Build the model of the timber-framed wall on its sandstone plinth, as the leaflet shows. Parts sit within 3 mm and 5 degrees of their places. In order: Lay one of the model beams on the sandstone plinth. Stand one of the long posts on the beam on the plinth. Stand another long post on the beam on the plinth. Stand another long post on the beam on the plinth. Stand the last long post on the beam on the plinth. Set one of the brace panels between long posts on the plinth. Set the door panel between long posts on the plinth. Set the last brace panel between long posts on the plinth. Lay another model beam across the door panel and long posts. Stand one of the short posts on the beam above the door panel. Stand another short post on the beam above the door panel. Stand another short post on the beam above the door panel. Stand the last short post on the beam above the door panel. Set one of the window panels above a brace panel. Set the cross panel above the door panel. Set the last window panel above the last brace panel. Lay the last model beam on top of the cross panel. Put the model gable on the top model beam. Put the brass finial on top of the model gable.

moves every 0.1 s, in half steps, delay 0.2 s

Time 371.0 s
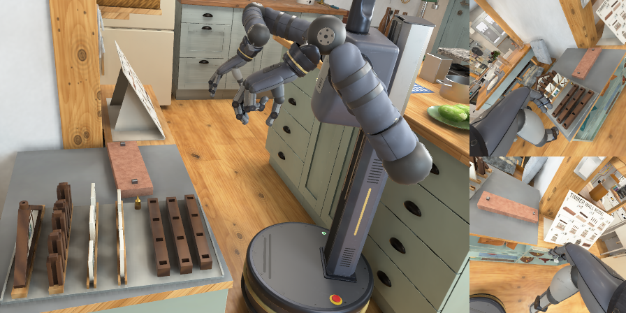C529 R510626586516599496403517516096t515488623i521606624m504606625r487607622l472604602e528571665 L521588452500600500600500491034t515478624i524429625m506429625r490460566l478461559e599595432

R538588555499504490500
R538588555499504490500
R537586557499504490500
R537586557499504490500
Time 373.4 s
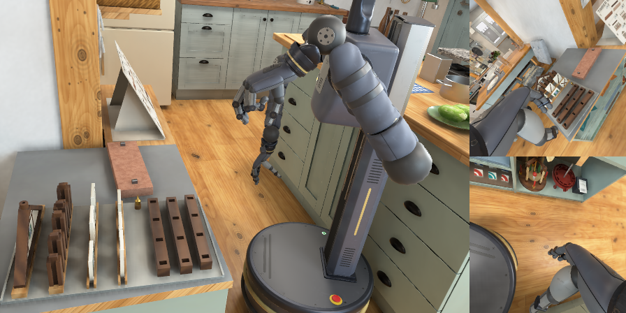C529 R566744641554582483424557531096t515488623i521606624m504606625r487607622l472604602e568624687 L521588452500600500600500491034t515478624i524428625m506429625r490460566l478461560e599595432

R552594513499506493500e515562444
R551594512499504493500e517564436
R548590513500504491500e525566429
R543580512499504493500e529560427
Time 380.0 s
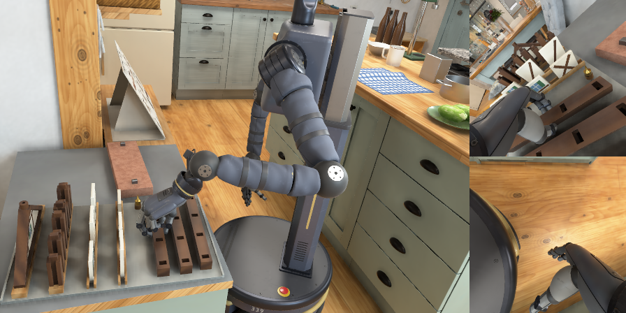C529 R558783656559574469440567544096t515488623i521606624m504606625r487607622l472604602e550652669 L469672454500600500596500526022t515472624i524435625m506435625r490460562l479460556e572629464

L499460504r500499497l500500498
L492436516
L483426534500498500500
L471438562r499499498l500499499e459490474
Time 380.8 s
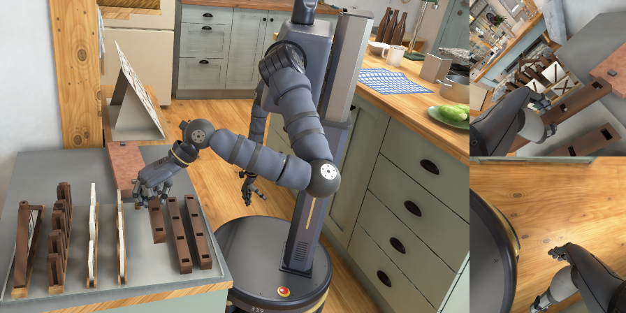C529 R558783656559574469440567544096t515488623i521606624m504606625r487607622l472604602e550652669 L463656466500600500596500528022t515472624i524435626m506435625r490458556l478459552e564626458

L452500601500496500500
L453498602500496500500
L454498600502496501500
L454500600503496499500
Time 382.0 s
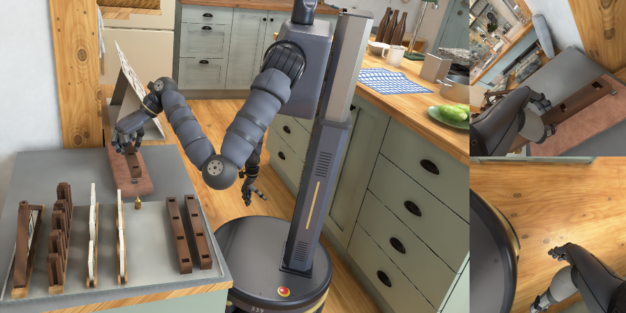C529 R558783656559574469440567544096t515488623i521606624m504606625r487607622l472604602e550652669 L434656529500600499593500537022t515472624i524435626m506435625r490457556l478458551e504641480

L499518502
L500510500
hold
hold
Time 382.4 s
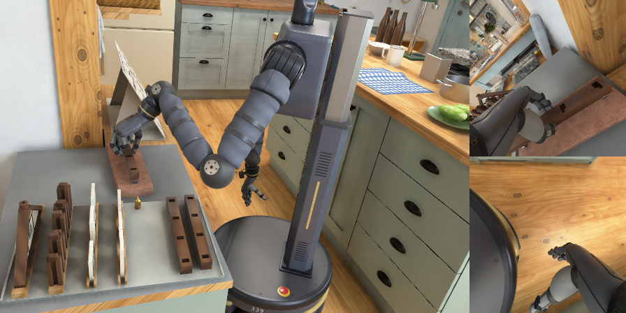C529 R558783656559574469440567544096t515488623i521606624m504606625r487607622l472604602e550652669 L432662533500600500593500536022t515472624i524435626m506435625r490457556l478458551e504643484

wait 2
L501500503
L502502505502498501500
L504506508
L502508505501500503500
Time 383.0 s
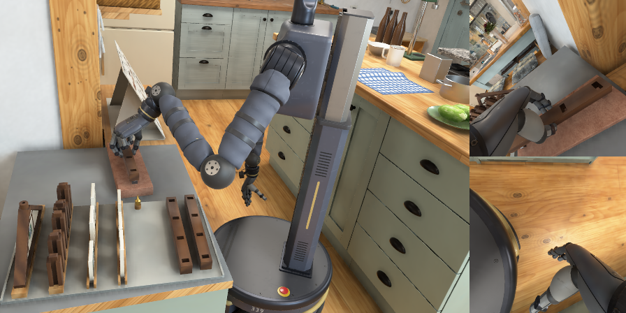C529 R558783656559574469440567544096t515488623i521606624m504606625r487607622l472604602e550652669 L432662533500600500593500536022t515472624i524435626m506435625r490457556l478458551e504643484

L502510501
L501510498
L500510500
L499510502
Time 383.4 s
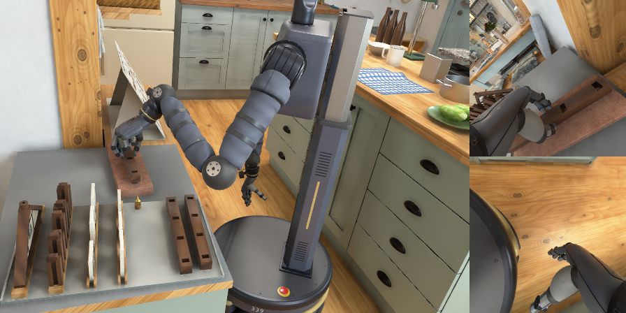C529 R558783656559574469440567544096t515488623i521606624m504606625r487607622l472604602e550652669 L432664534499600501593501537022t515472624i524435626m506435625r490457556l478458551e505644484

L499510502
L500510500
L500510500
hold
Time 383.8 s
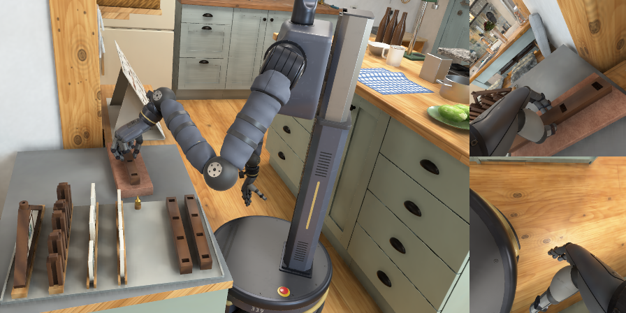C529 R558783656559574469440567544096t515488623i521606624m504606625r487607622l472604602e550652669 L432666534499600501593501537022t515472624i524435626m505435625r490457556l478458551e506644484

hold
Lt502481494i499511497m500508497
Lt500495499i500502499m500502499
Lt500501500i500499500m500499500
Lt500502500i500498500m500498500
L500502500t500503500i500497500m500497500
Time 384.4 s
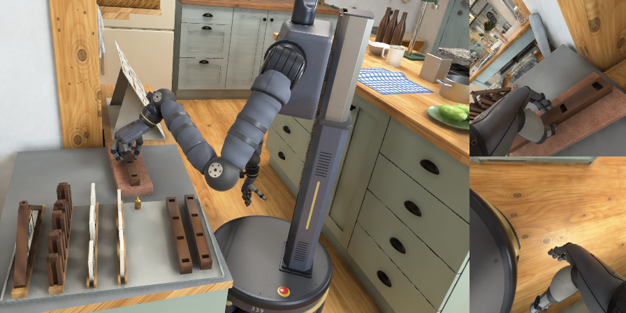C529 R558783656559574469440567544096t515488623i521606624m504606625r487607622l472604602e550652669 L432667534498600501593501537024t514473624i524435625m506434625r490457556l478458551e506644484

L500500500t500505500i500494500m500495500r500501501l500500501
Lr500502504l500501504
Lt501502500i500497500l500501503
L500496500r500501506l501502505
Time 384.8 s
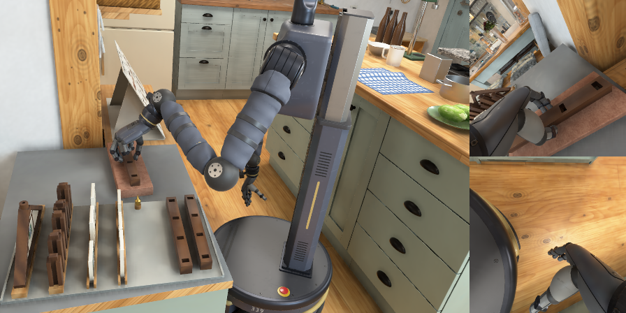C529 R558783656559574469440567544096t515488623i521606624m504606625r487607622l472604602e550652669 L432667534499600501593501537033t514478624i524429626m506430625r490457556l478458551e506644484

L500480500m501500500l501500503
L500462496r500500504l500500503
L498440482r500500502l500500502
L497426463t500501500i500499500m500498500r500500502
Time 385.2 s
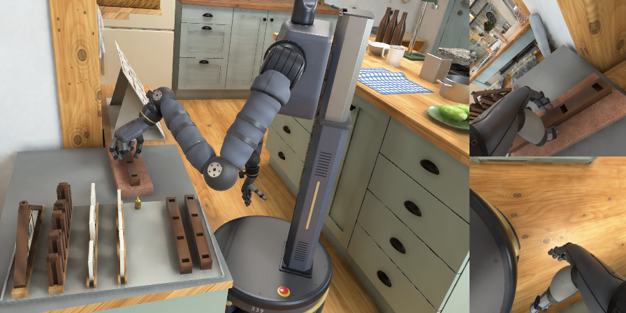C529 R558783656559574469440567544096t515488623i521606624m504606625r487607622l472604602e550652669 L432665534499600501593501537036t515479624i524428626m506428625r490459563l478460557e506644484

L495436434501502498500
L490456411m500499500r500501501l501500501e516460435
L490474396498504499500r500501501
L489482391
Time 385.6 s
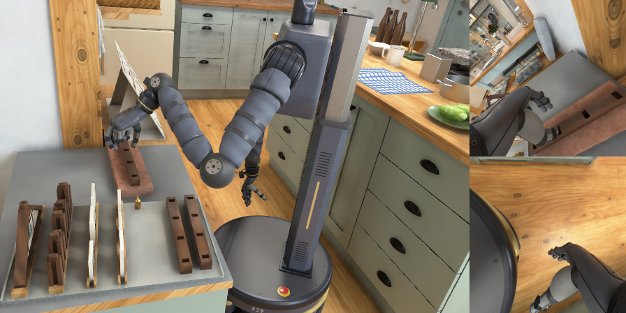C529 R558783656559574469440567544096t515488623i521606624m504606625r487607622l472604602e550652669 L431651523499600501593500536037t515479624i524427626m506427625r490459565l478460558e503639479

L489486391500502500500l500501501
L489484391500502500500
L489484391500504500500
L491486392
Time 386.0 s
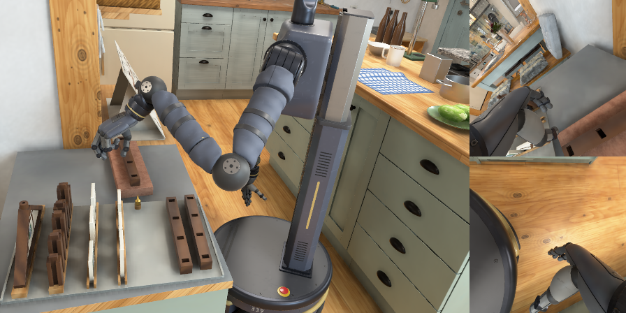C529 R558783656559574469440567544096t515488623i521606624m504606625r487607622l472604602e549652669 L429647500499600501594500534038t515480624i524427626m507427625r490460566l479461560e511631465

L491486392500502500500
L489486391498502499500
L489486391498502499500
L489486391500502500500
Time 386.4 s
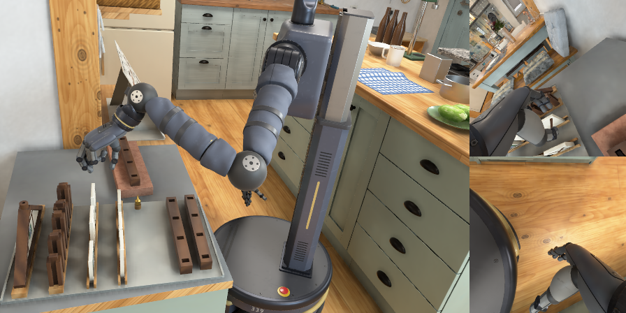C529 R558783656559574469440567544096t515488623i521606624m504606625r487607622l472604602e549652669 L427644477500600501595500532038t515480624i524427626m507427625r490460566l479461560e520623456

L491486392500502500500
L491486392498502499500
L489486391498502499500
L489486391499502502500
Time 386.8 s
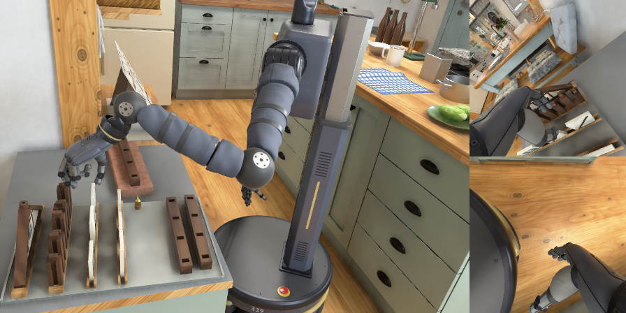C529 R558783656559574469440567544096t515488623i521606624m504606625r487607622l472604602e549652669 L425641454500600501595499530038t515480624i524427626m507427625r490460566l479461560e523619452

L489486391499502502500
L490486394498502499500
L491492409498502499500
L493504427
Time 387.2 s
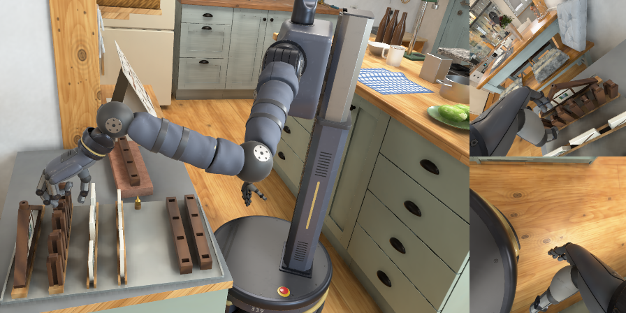C529 R558783656559574469440567544096t515488623i521606624m504606625r487607622l472604602e549652669 L422638430500600501596500528038t515480624i524427626m507427625r490460566l479461560e521614450

L496520454498502499500
L498530476
L500528494
L500520500
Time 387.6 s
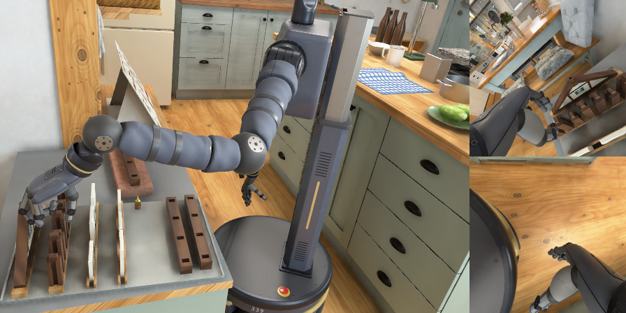C529 R558783656559574469440567544096t515488623i521606624m504606625r487607622l472604602e549652669 L421640417501600500596499527038t515480624i524427626m507427625r490460566l479461560e517608449

hold
hold
L500500500
hold
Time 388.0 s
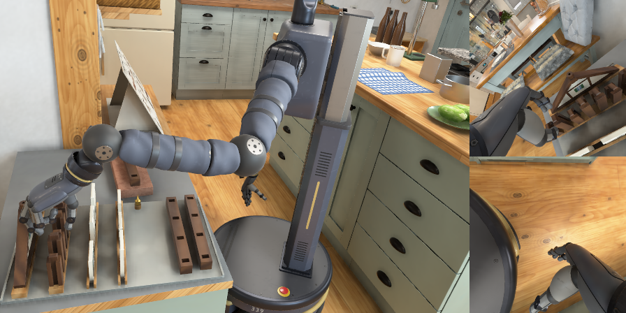C529 R558783656559574469440567544096t515488623i521606624m504606625r487607622l472604602e549652669 L421644416501600500596499527038t515480624i524427626m507427625r490460566l479461560e517610450

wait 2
L499514502
L497532503501502503500
L497546501
L500552500
L500552500
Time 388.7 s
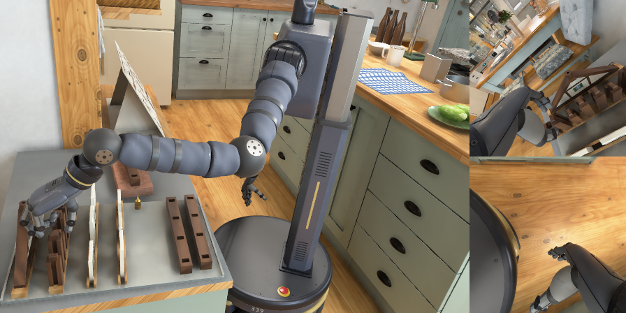C529 R558783656559574469440567544096t515488623i521606624m504606625r487607622l472604602e549652669 L421647417500600500596500526038t515480624i524427626m507427625r490460566l479461560e517612450

L500546500498500499500t500496500i500505500m500504500
L500534500t500488500i500512500m500512500
L500524500t500494499i499503499m500503499l500500499
L500512500t500498500i500503500m500502500
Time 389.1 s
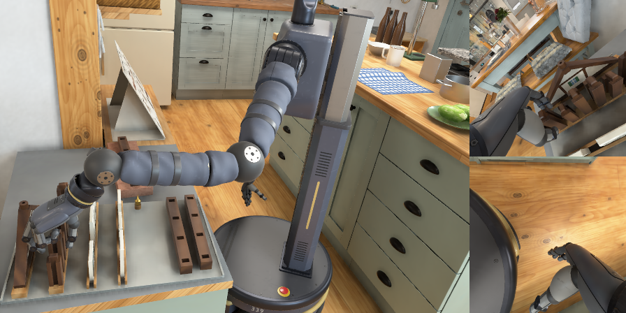C529 R558783656559574469440567544096t515488623i521606624m504606625r487607622l472604602e549652669 L421658417500600500597500526036t515479624i524428626m507428625r490460566l479461560e517616452

Lt500495499i499505499m500503499
Lt501485496i499510498m499509498r500499498l501499498
Lt502476492i498513496m499512496r500500497l501499497
Lt503474491i498513496m499512496r500500497
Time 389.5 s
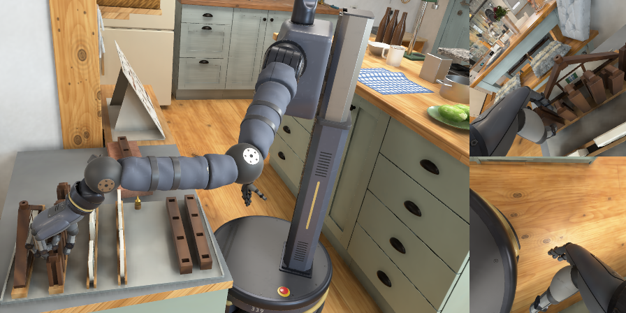C529 R558783656559574469440567544096t515488623i521606624m504606625r487607622l472604602e549652669 L421661417500600500597500526024t515473624i524435626m507434625r490460566l478461559e517617453

Lr500500497l500500498
L500496500r500500497l500500498
L500482500i499513496r500500497l500499498
L500460500m500511495r500500497l501499498
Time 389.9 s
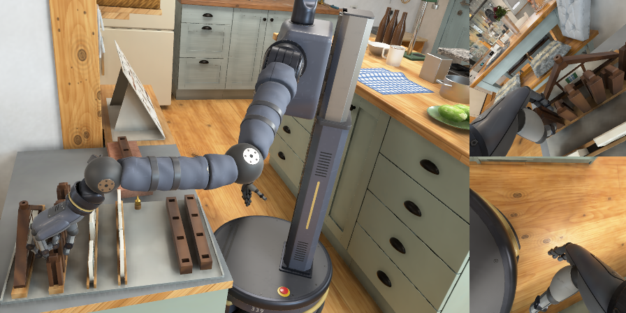C529 R558783656559574469440567544096t515488623i521606624m504606625r487607622l472604602e549652669 L421661417500600500597500526020t515471624i523436625m506436625r490460562l479460556e517617453

L502434501e504468482
L501412503r500499497l500499498
L500398504
L500396513
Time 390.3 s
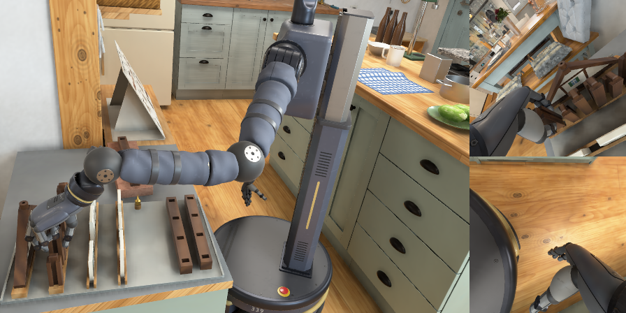C529 R558783656559574469440567544096t515488623i521606624m504606625r487607622l472604602e549652669 L421654417500600500597500526020t515471624i524436625m506435625r490460559l479459553e517614451

L498404533r499499499l500500499
L500420558
L502450582500498500500
L502478599r500498499
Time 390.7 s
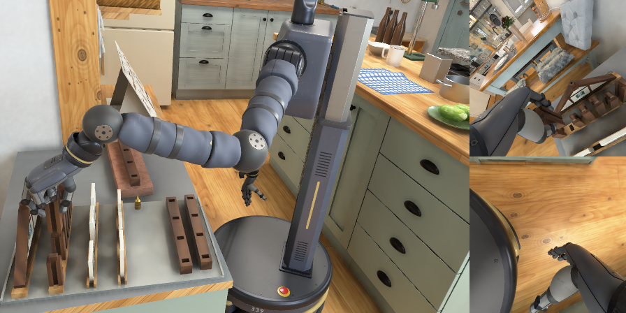C529 R558783656559574469440567544096t515488623i521606624m504606625r487607622l472604602e549652669 L420632420500600500597500526020t515471624i524436625m507435625r490459557l478458552e517605448

L501500607501496498500
L501510607
L501512607500498500500
L501512607502498501500e495504502
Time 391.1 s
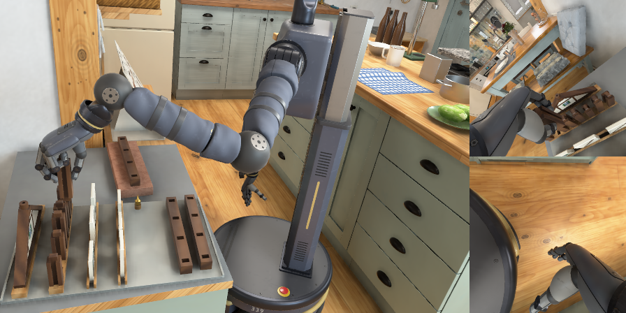C529 R558783656559574469440567544096t515488623i521606624m504606625r487607622l472604602e549652669 L421626440500600499596500528020t515471624i524436625m507435625r490457556l478459551e518607448

L501512607
L501512607500498500500
L500512609500498500500
L501514607500498500500
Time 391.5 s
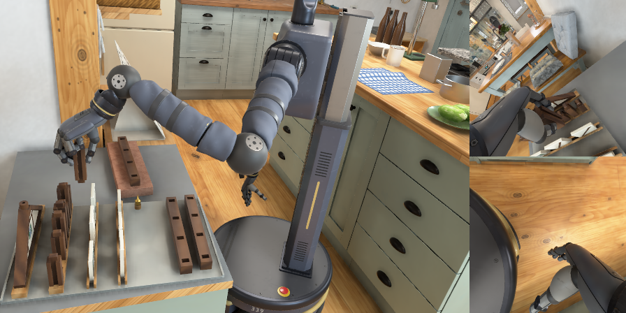C529 R558783656559574469440567544096t515488623i521606624m504606625r487607622l472604602e550652669 L421629463500600499596500530020t515471624i524436625m507435625r490457556l478459551e517608449

L501514607502498501500
L501512607502498501500
L500512609500498500500
L500512609500498500500
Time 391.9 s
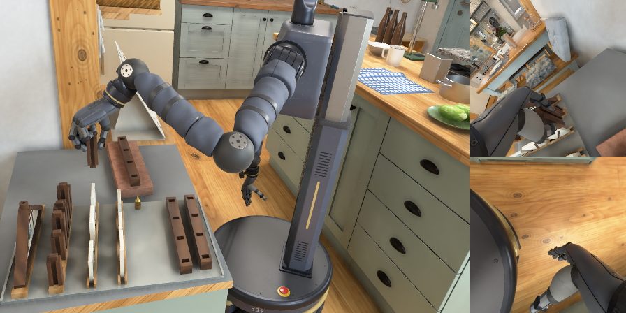C529 R558783656559574469440567544096t515488623i521606624m504606625r487607622l472604602e550652669 L421632486500600499595501531020t515471624i524436625m507435625r490457556l478459551e509611453

L501512607
L501514607501498498500
L501514607
L501512607500498500500
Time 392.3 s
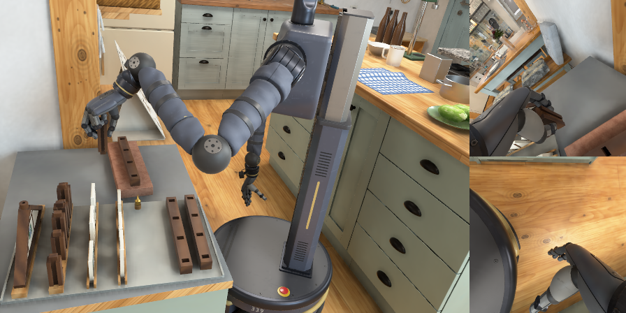C529 R558783656559574469440567544096t515488623i521606624m504606625r487607622l472604602e550652669 L421635511500600499594501533020t515471624i524436625m507435625r490457556l478459551e494622469

L501512607500496500500
L503512608
L503514608500498500500
L501514605
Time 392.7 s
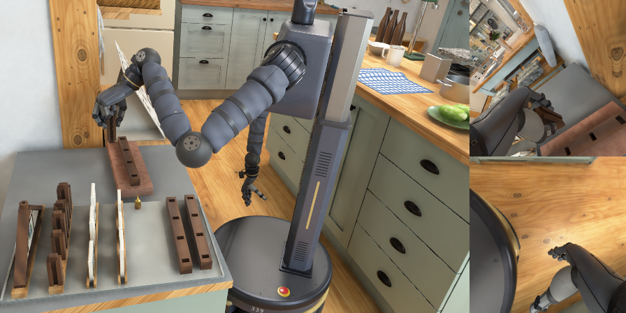C529 R558783656559574469440567544096t515488623i521606624m504606625r487607622l472604602e550652669 L421637532500600499594500535020t515471624i524436625m507435625r490457556l478459551e486627482

L500516596500498500500
L501520584500498500500
L501528556
L501532526e503508514
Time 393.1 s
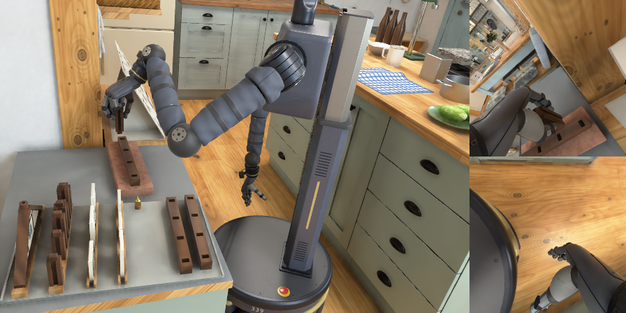C529 R558783656559574469440567544096t515488623i521606624m504606625r487607622l472604602e550652669 L422640554500600498593500536020t515471624i524436625m507435625r490457556l478459551e479630501

L500528506e505506498
L500518500
L500508500
hold
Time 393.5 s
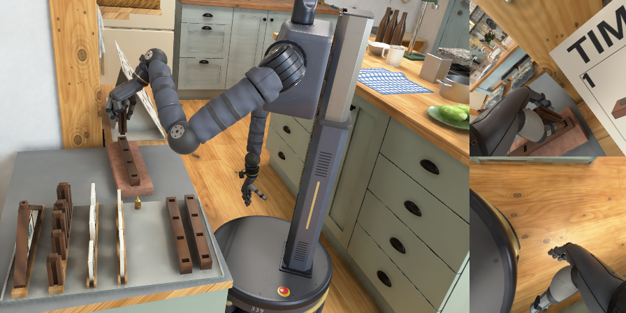C529 R558783656559574469440567544096t515488623i521606624m504606625r487607622l472604602e550652669 L422647562500600498593500537020t515471624i524436625m507435625r490457556l478459551e479632506

hold
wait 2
L500502500500498500500
L500508500499494502500
L499510502499494502500
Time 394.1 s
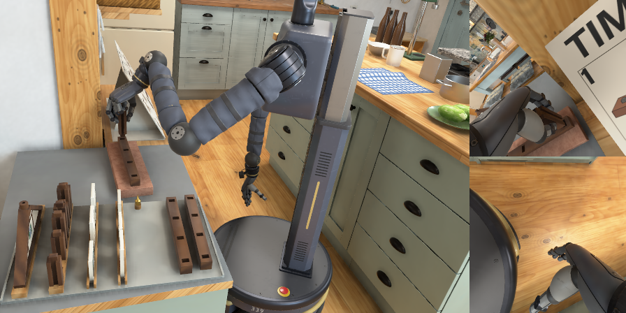C529 R558783656559574469440567544096t515488623i521606624m504606625r487607622l472604602e550652669 L422647562500600499593500537020t515471624i524436625m507435625r490457556l478459551e479632506

L499510502
L500512500
L503512499
L503510499
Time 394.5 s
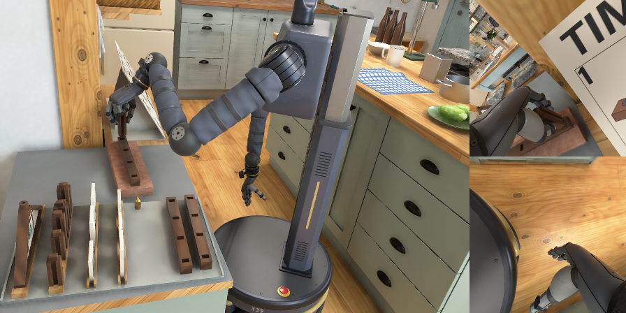C529 R558783656559574469440567544096t515488623i521606624m504606625r487607622l472604602e550652669 L421649562499600498592501540020t515471624i524436625m507435625r490457556l478459551e479633506

L502510501
L500510500
L500510500
L500508500
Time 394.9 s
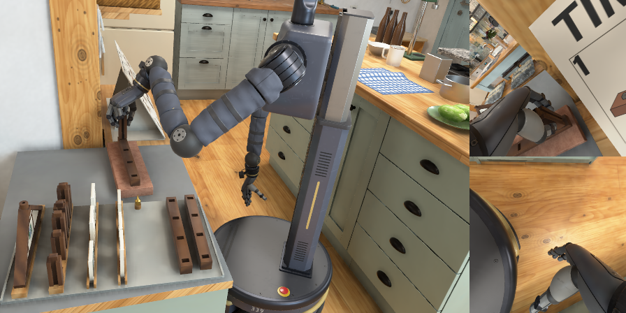C529 R558783656559574469440567544096t515488623i521606624m504606625r487607622l472604602e550652669 L422651562499600498592501540020t515471624i524436625m507435625r490457556l478459551e480634506

hold
hold
Lt502487497i499507498m500506498
L500502500t500501500i500501500m500501500
Lt500501500i500498500m500499500
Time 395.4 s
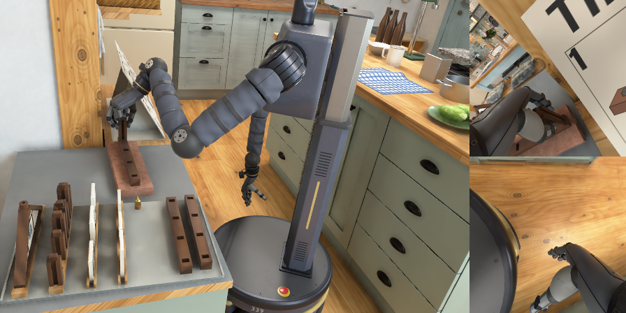C529 R558783656559574469440567544096t515488623i521606624m504606625r487607622l472604602e550652669 L422653562499600498592501540020t515471624i524436625m507435625r490457556l478459551e481634506

Lt500502500i500497500m500497500
Lt500503500i500496500m500496500
Lt500507500i500493500m500493500r500501502l500501501
Lt500506500r500504504l501503503
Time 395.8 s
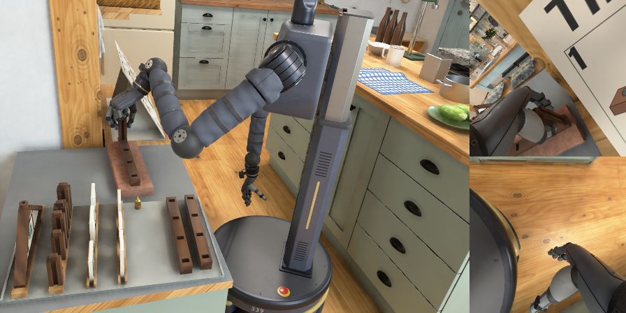C529 R558783656559574469440567544096t515488623i521606624m504606625r487607622l472604602e550652669 L422653562499600498592501540026t515474624i524433625m507433625r490457556l478459551e481634506

Lt500503500r500501505l501502505
L500496500r500501503
L501480498r500499504l500500503
L500460500r500499503
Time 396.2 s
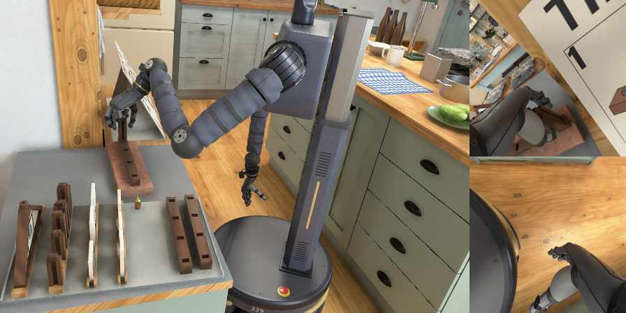C529 R558783656559574469440567544096t515488623i521606624m504606625r487607622l472604602e550652669 L422653562499600498592501540038t514480624i524427626m507427625r490459560l479461555e481635506

L500434500r500500503l500500502e471466504
L500416500e443414475
L499410485l501500502e439382447
L499420463r500501501e456384435
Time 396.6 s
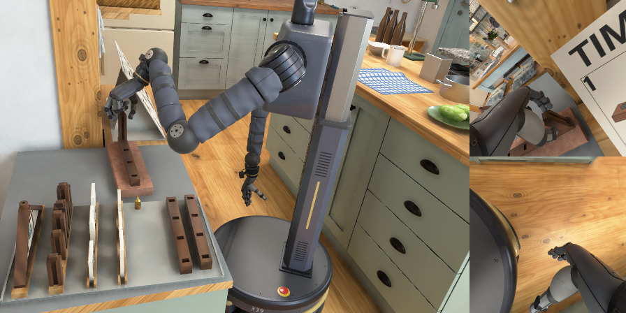C529 R558783656559574469440567544096t515488623i521606624m504606625r487607622l472604602e550652669 L422643562499600499592501539038t515480624i524427626m507427625r490459564l478461558e478631507

L498446437r500501501e488408419
L496474413501502498500e515430401
L495494398501504498500r500500501e537454394
L496504392e553476398
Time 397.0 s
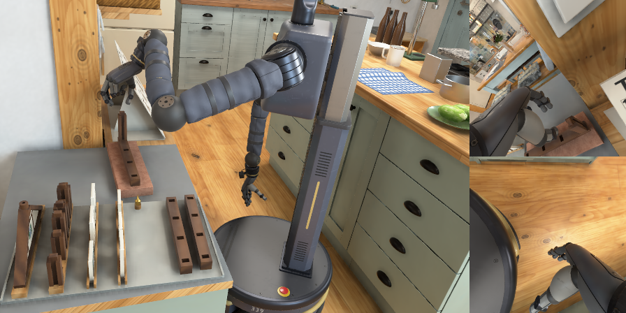C529 R558783656559574469440567544096t515488623i521606624m504606625r487607622l472604602e550652669 L421628552499600498592502539038t515480624i524427626m507427625r490460565l479461559e469609493

L496508392500504500500e559480409
L495508394500504500500
L496508392500504500500
L496506392
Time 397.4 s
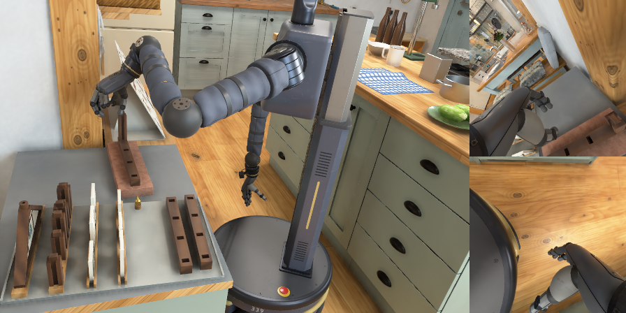C529 R558783656559574469440567544096t515488623i521606624m504606625r487607622l472604602e549652669 L420629530499600498593501537038t515480624i524427626m507427625r490460566l479461559e479601472

L496506392500502500500
L496508392500504500500
L496508392
L496508392502504501500
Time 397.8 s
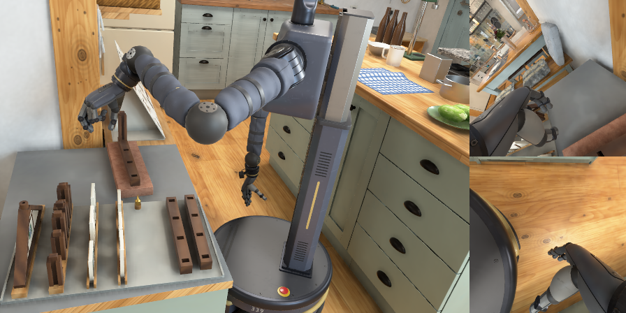C529 R558783656559574469440567544096t515488623i521606624m504606625r487607622l472604602e549652669 L419631506500600499594501535038t515480624i524427626m507427625r490460566l479461559e494596457

L495508394
L496508392500502500500
L496506392500502500500
L496506392500504500500
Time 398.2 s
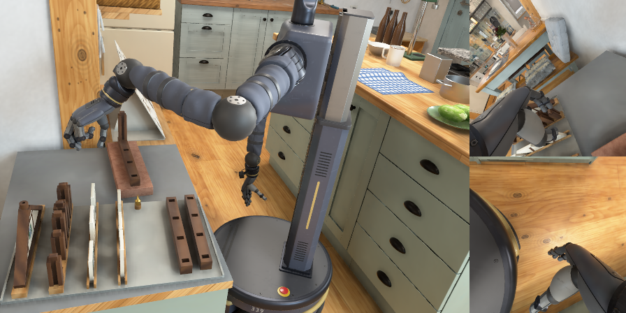C529 R558783656559574469440567544096t515488623i521606624m504606625r487607622l472604602e549652669 L418633483500600500595501532038t515480624i524427626m507427625r490460566l479461559e508587447

L496508392500504500500
L495508394
L495508394500502500500
L496508396500504500500
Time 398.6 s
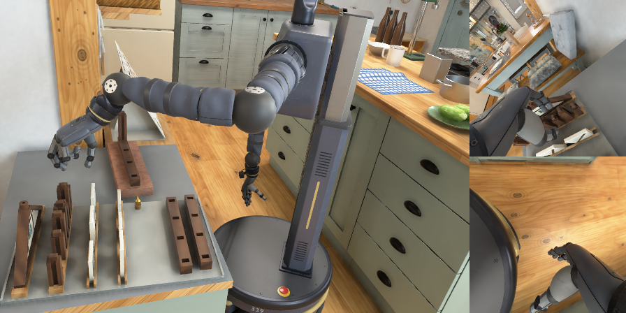C529 R558783656559574469440567544096t515488623i521606624m504606625r487607622l472604602e549652669 L417634460500600500595500530038t515480624i524427626m507427625r490460566l479461559e517580444

L496514407
L498520425500502500500
L498528452
L499534478
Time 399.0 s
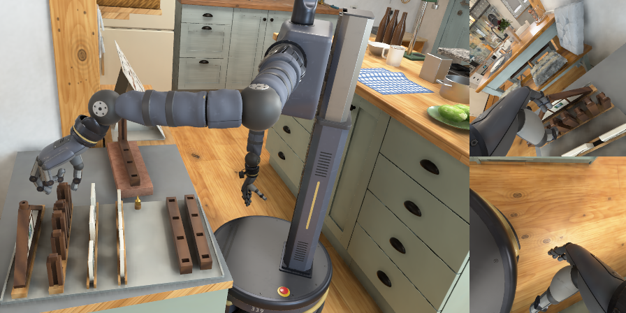C529 R558783656559574469440567544096t515488623i521606624m504606625r487607622l472604602e549652669 L416637439500600500596500528038t515480624i524427626m507427625r490460566l479461559e519578443

L500530496
L500520500
hold
hold
